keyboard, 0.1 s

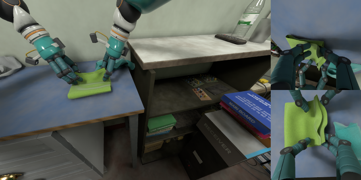R -123 205 340, -45 89 -11, -24 0 97, 26, tips 0 -22 145, 12 22 147, -12 21 147. L -221 202 314, 46 89 -7, -23 20 95, 23, tips 0 19 145, 12 -22 146, -12 -20 146. Base. Head 0 40. Camera 1053, 0 64 77, 100 0 0

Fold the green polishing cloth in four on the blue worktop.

R> r1 w2 j1 x1 L> a1 w3 x10
